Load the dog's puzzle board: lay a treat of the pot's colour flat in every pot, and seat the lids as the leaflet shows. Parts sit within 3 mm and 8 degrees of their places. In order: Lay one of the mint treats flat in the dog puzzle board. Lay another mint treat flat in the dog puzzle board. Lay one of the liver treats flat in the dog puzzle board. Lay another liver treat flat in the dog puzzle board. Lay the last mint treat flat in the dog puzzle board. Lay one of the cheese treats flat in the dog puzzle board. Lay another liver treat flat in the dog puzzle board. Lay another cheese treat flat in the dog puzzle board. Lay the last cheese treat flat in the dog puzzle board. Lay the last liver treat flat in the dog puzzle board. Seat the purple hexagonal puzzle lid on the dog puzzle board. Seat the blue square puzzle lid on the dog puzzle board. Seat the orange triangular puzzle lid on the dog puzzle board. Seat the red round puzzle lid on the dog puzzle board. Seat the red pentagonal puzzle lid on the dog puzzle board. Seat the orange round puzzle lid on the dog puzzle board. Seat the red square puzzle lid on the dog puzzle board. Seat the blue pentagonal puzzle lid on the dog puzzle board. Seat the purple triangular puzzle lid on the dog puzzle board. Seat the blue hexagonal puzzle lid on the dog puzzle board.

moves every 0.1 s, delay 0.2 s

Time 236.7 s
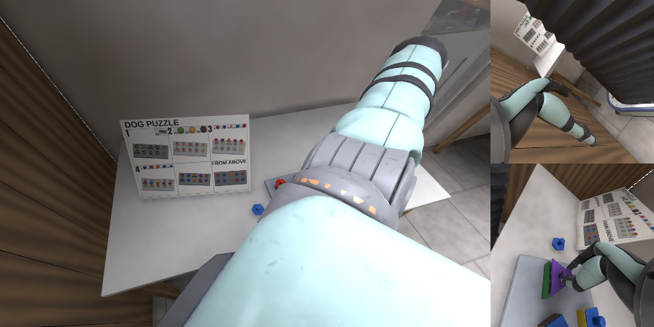C553 R543656331500600500405500532005t514526604i513550605m506538553e576543342 L437662174500600500504500400080t513510603i518411604m503410605e465565110 E445552

R499502500
hold
hold
Rt501511497i502490497
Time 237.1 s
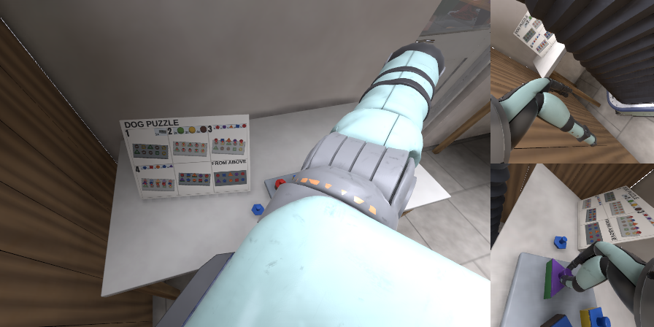C553 R543658331500600500405500532006t513526604i513550605m506538553e577544342 L437662174500600500504500400080t513510603i518411604m503410605e464565110 E445552

R499498501t500504499i500497499
Rt500499500i500501500
R499499500t500499500i500501500
Rt500498500i500501500
Rt500498500i500502500
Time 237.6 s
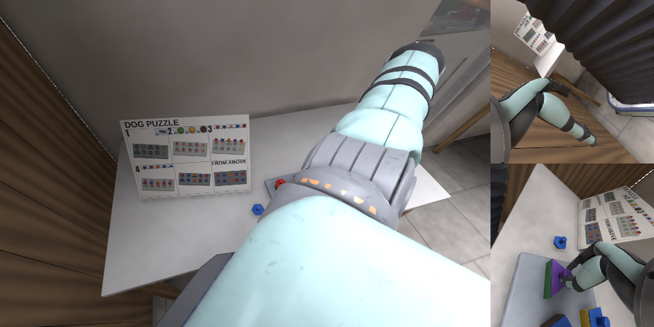C553 R543658331500600500405500532008t513524604i513551605m506538553e577544342 L437662174500600500504500400080t513510603i518411604m503410605e464565110 E445552

R499498500t500494500i500507500m500500501
R499495500500498500500t500490500i500511500m500501503
R499486500500493500500t500492500i500510500m500499505
R495478500500487500500m500500505
